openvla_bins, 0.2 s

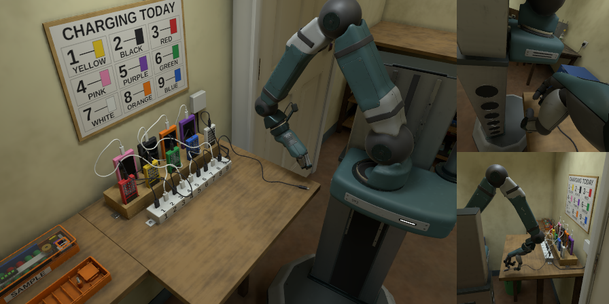R 253 40 1138, 38 64 67, 35 57 -74, 13, tips 17 27 107, 17 67 108, 6 43 74. Base. Camera 749, 0 -81 -59

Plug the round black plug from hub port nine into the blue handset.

128 128 128 128 128 128 35 128 128 128 128 128 128 128 128 128 141 128 122
